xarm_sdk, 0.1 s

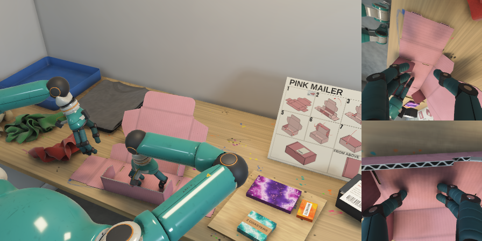R 477 -41 22, 28 7 -96, -12 99 4, 60, tips 0 -39 146, 12 39 146, -12 37 146. L 467 172 118, 8 -36 -93, 94 35 -5, 48, tips 0 33 145, 12 -33 147, -12 -33 147. Base. Camera -320 -630 954, 71 41 -57, 47 -88 -4
right.set_servo_cartesian([477.3, -40.9, 21.6, 177.5, 16.5, -173.7])
right.set_gripper_position(403)
right.move_thumb(0.0, -38.8, 145.5)
right.move_index(11.5, 38.8, 146.4)
right.move_middle(-11.5, 37.5, 146.3)
left.set_servo_cartesian([466.7, 172.3, 118.0, -176.6, 21.5, 111.6])
left.set_gripper_position(325)
left.move_thumb(0.0, 32.7, 145.2)
left.move_index(11.5, -32.8, 146.8)
left.move_middle(-11.5, -32.5, 146.7)
base.move(0.0, 0.0, 0.0)

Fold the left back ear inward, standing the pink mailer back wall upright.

right.set_servo_cartesian([476.3, -44.2, 10.1, 179.1, 15.9, -173.2])
right.set_gripper_position(301)
right.move_thumb(0.0, -36.7, 145.6)
right.move_index(11.5, 32.7, 147.6)
right.move_middle(-11.5, 37.8, 146.3)
left.set_servo_cartesian([503.6, 200.0, 108.1, -171.3, 29.5, 106.8])
left.set_gripper_position(309)
left.move_thumb(0.0, 32.4, 145.5)
left.move_index(11.5, -32.1, 146.8)
left.move_middle(-11.5, -31.9, 146.8)
base.move(0.0, -0.1, 0.0)
